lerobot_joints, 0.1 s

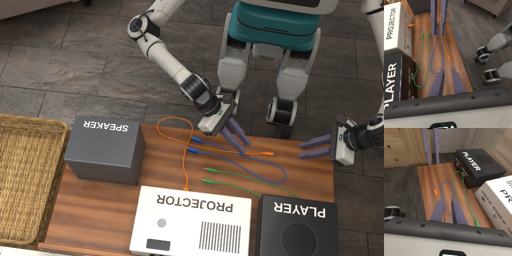R joints 51 37 -55 99 -102 59 -24, 529 -30 91, 26 68 -69, 94 -34 2, 22. L joints 45 32 -26 86 -101 99 -58, 511 153 100, -1 -59 -81, -100 2 0, 23. Torso joints 345. Base. Camera 1062 -67 1258, -43 -10 -90, -22 98 -1
{"right_j1.pos": 51.0, "right_j2.pos": 37.5, "right_j3.pos": -55.1, "right_j4.pos": 99.2, "right_j5.pos": -102.1, "right_j6.pos": 58.6, "right_j7.pos": -24.4, "right_grip.pos": 17, "left_j1.pos": 45.1, "left_j2.pos": 31.7, "left_j3.pos": -26.4, "left_j4.pos": 86.3, "left_j5.pos": -100.5, "left_j6.pos": 99.1, "left_j7.pos": -58.2, "left_grip.pos": 18, "t1.pos": 344.8, "forward.pos": 0.0, "left.pos": 0.0, "turn_left.pos": 0.0}

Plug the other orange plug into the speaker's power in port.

{"right_j1.pos": 52.0, "right_j2.pos": 34.0, "right_j3.pos": -56.4, "right_j4.pos": 94.0, "right_j5.pos": -96.5, "right_j6.pos": 61.3, "right_j7.pos": -35.3, "right_grip.pos": 17, "left_j1.pos": 45.1, "left_j2.pos": 31.7, "left_j3.pos": -26.4, "left_j4.pos": 86.3, "left_j5.pos": -100.5, "left_j6.pos": 99.0, "left_j7.pos": -58.2, "left_grip.pos": 18, "t1.pos": 344.8, "forward.pos": 0.1, "left.pos": 0.0, "turn_left.pos": 0.0}
